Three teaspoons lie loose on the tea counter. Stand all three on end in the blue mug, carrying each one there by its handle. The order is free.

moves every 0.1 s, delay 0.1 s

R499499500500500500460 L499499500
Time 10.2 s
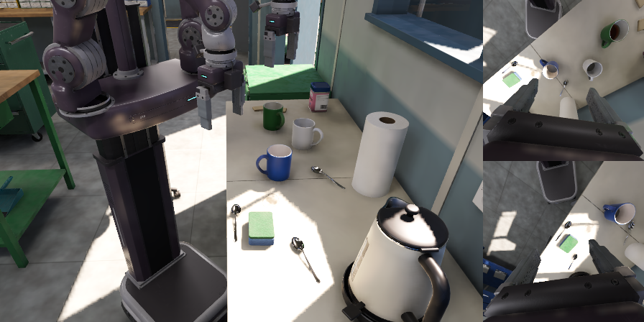C532 R491584431501600500567500574094e438481439 L529570495500600500568500573094e474474513

R500506497500503500460
R501517492500507499460
R503527488500511499480
R504532486500515499500
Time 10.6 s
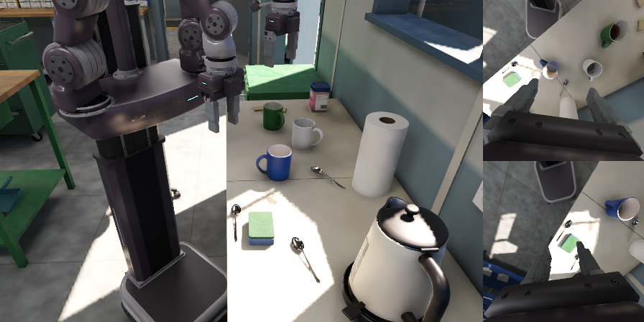C532 R491591428501600500574499567036e443484437 L529570495500600500568500573094e474474513

R505534485500517498500
R504536485500518498500
R504538486500518498500
R504539486500517498500
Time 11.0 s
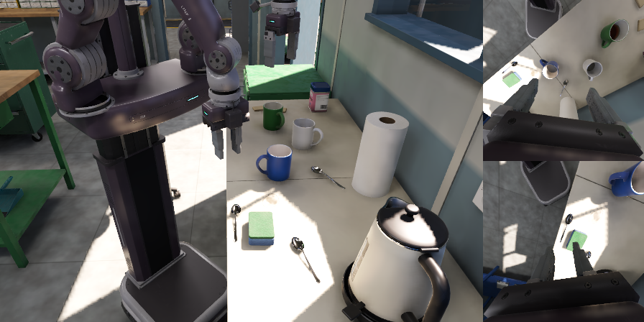C532 R494607421503600500589498546036e453493432 L529570495500600500568500573094e474474513

R503541486500517498500
R503542487500518498500
R503540489500517498500
R502537491500516498500
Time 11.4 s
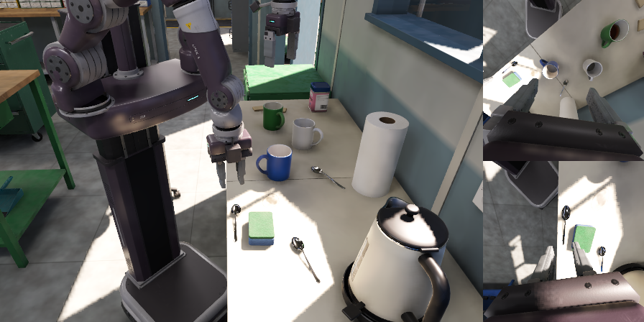C532 R496622417504600500597496525036e461502427 L530570495500600500568500573094e474474513

R502533493500514498500
R501528495500512498500
R500525497500510498500
R499522498500507498500
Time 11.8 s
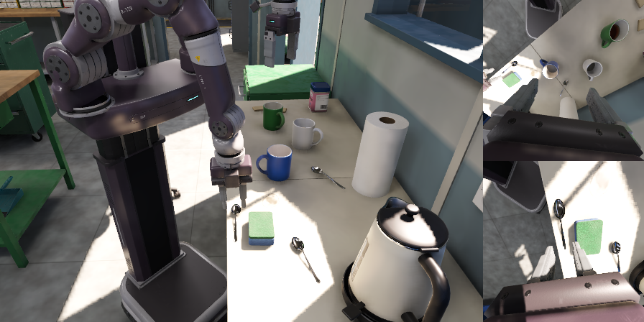C532 R497636414506600500600494505036e468513423 L530570495500600500568500573094e474474513

R499515499
R499506499500501500500
hold
hold
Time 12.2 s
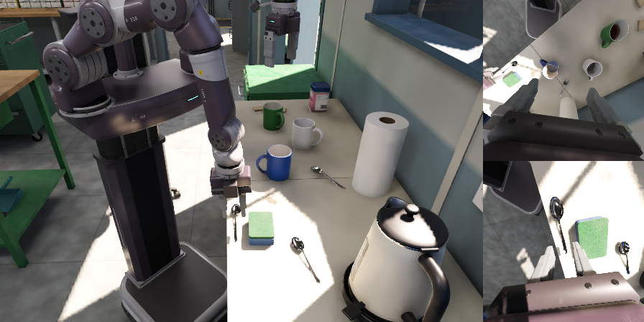C532 R497642413506600500600494501036e471519421 L530570495500600500568500573094e474474513

R499499500500500499500
hold
R499501499500500500490
R500508493
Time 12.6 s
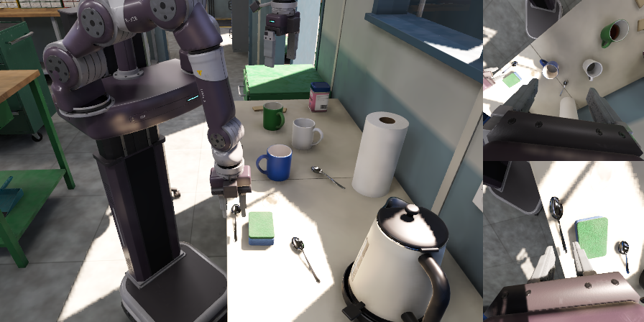C532 R497642413507600500600493501036e470519421 L529570495500600500568500573094e474474513

R500516488
R500521489
R500522492
R499520496500500499500
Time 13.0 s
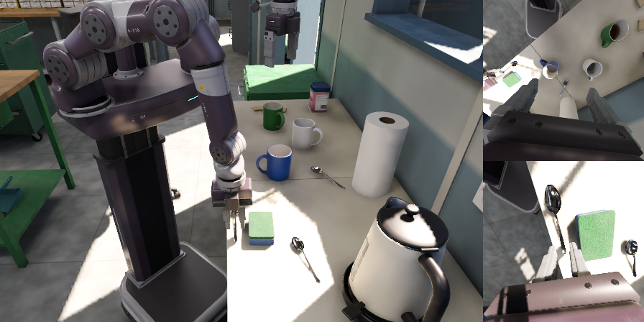C532 R498649409506600500600494501026e472525418 L530570495500600500568500573094e474474513

R498517499
R499513500
R499508500
R499503500
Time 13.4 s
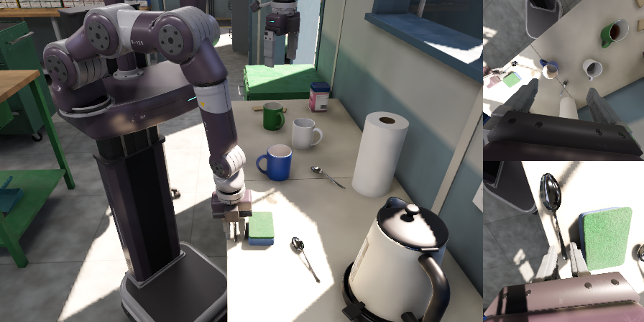C532 R498656408507600500600493501026e474533416 L529570495500600500568500573094e474474513

R499503500500500500474
hold
hold
R501502501
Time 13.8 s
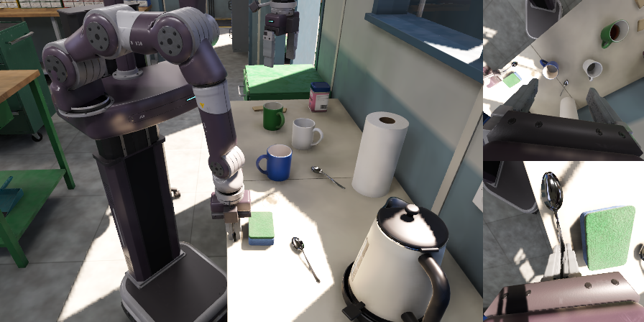C532 R497657408507600500600493501008e474533416 L529570495500600500568500573094e474474513

hold
hold
hold
R500499501
R501487503499498498500
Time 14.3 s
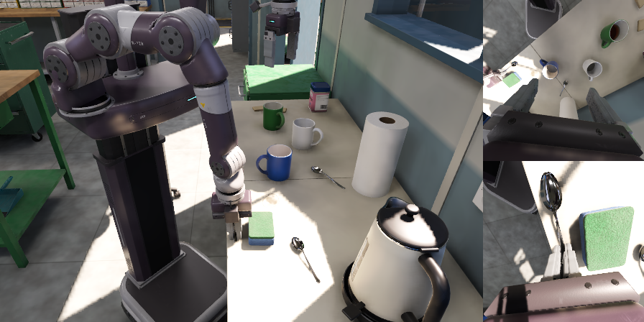C532 R497657408507600500600493501008e474533416 L529570495500600500568500573094e474474513

R503472505498495497500
R505467507496491494500
R506469510494487492500
R508474511494486492500e484481518 Le500499500
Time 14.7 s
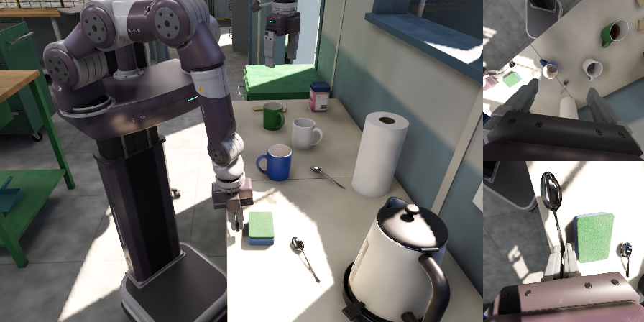C532 R499648410512599497599488509008e471524419 L530570495500600500568500573094e474474513

R508477511495487492500e476488519 Le501499500
R509479513495487491500e471492520 Le501499500
R510478516494486490500e468494521 Le502500500
R511478519494485490500e467497521 Le501500500
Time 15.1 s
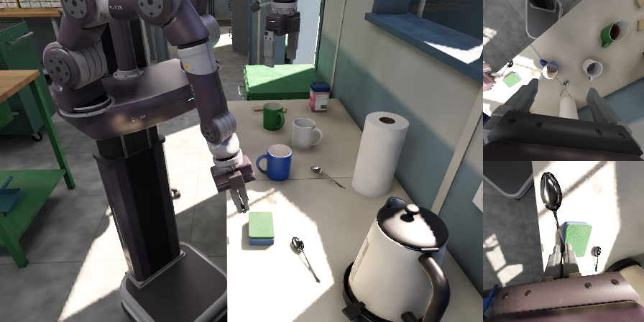C532 R503637415526596492593477530008e462518427 L530570495500600500568500573094e474474513

R512478520495485491500e467499520 Le500500499
R513478522495485491500e468501518 Le500500500
R514479523494485490500e470503517 Le500500500
R514480523494485490500e472505515 Le500500500
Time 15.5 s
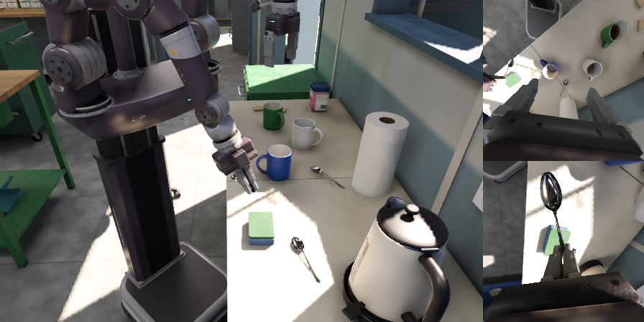C532 R510627424543590491578468554008e446517437 L529570495500600500568500573094e475474513

R514480524494485490500e479502513
R514481526494485490500e488498511
R515481527494485490500e497493510 Le500500500
R516481528494485490500e504490509 Le500500501
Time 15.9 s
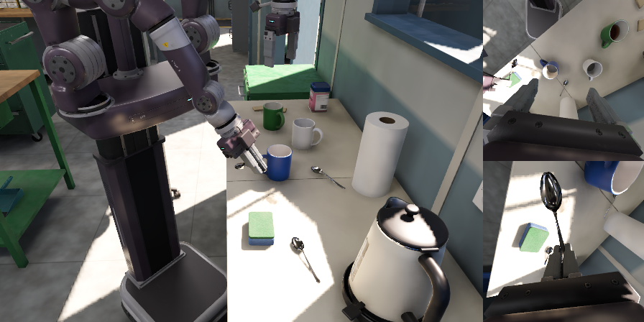C532 R516618434558581494558464573008e440516442 L529570495500600500568500573094e475474513

R516482528494485489500e504492509
R515483527494486489500e505494508 Le501499500
R514484527494486489500e505496508
R515484527494486488500e504499507 Le499502501
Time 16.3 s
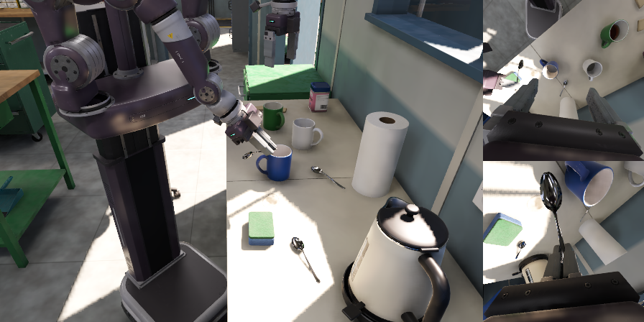C532 R522612445569572499538464585008e442513445 L529570495500600500568500573094e475474513

R515485527495486488500
R515485527495487487500
R514486526495487487500
R513487525494487487500
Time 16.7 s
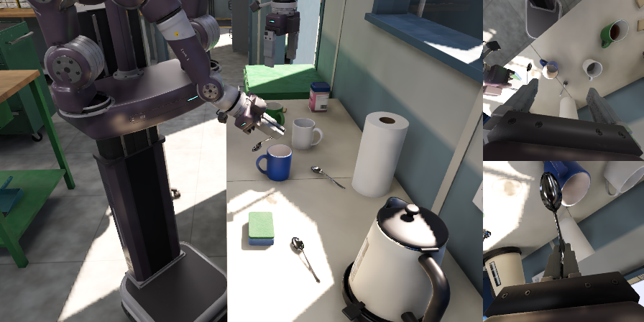C532 R529605457580559508514468594008e443514448 L529570495500600500568500573094e474474513

R512488524494488487500
R511490523494489486500
R511491521494489485500
R510492519494490485500
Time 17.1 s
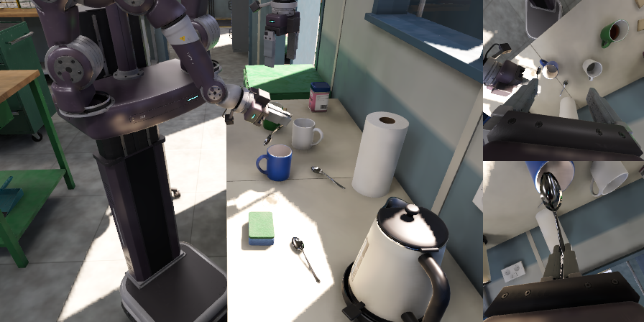C532 R535600469589542520489478597008e446520451 L529570495500600500568500573094e474474513

R507494515493492486500
R505496512493494487500e510513504
R504497509495495488500e512511503
R503499507496496490500
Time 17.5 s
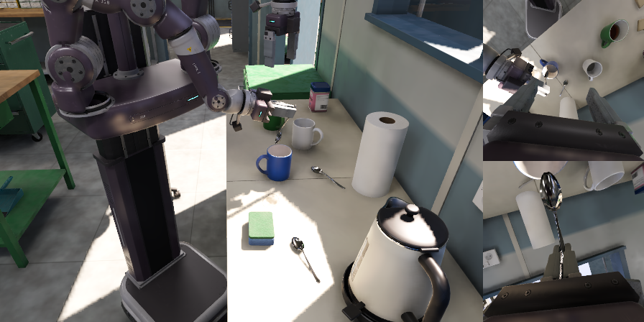C532 R539598475593527526476490596008e449524453 L529570495500600500568500573094e475474513

R503501505496497492500
R501501503497498494500
R499501501
hold
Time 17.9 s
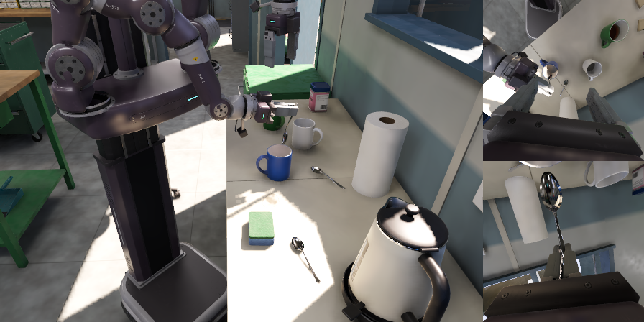C532 R540598477594517529470499595008e452529454 L530570495500600500568500573094e475474513

hold
hold
hold
R498498499
R497498499
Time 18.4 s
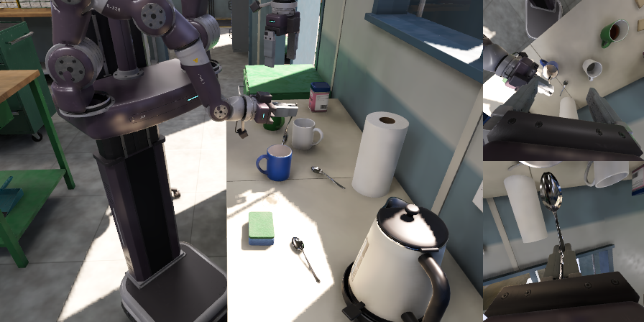C532 R540599477594517529470499595008e452529454 L530570495500600500568500573094e475474513

hold
hold
R499501500
R500511499
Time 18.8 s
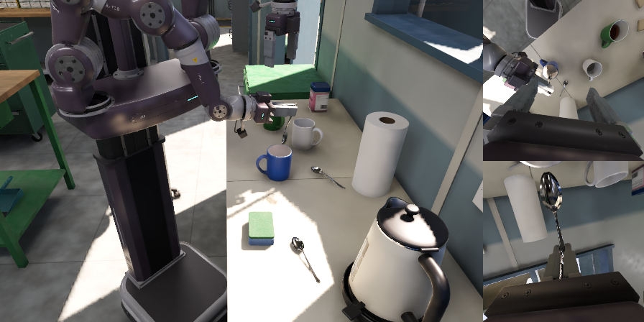C532 R540599477594517529470499595008e452529454 L529570495500600500568500573094e475474513

R500523499
R499531499
R499534499
R499533500
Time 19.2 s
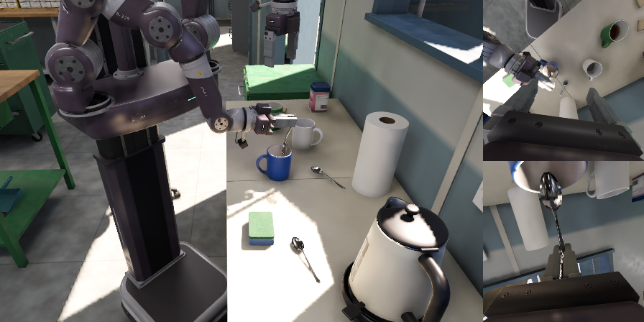C532 R541611477594517530470499595008e456539454 L530570495500600500568500573094e474474513

R498531500
R498527499
R498522499
R498517500
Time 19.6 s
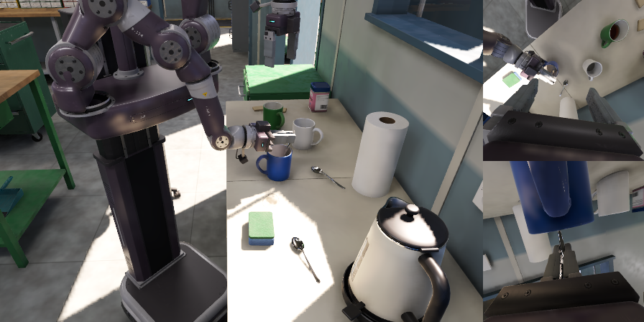C532 R541622477594517530470499595008e459548455 L530570495500600500568500573094e474474513

R498512500
R498506500
hold
R498501499
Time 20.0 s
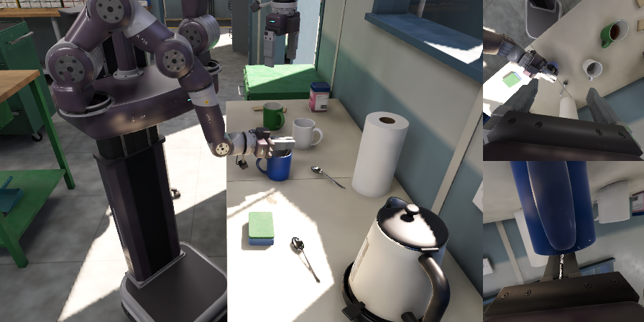C532 R541626477594516530470499595008e460553455 L529570495500600500568500573094e474474513

hold
R498501499500501501522
hold
hold
hold
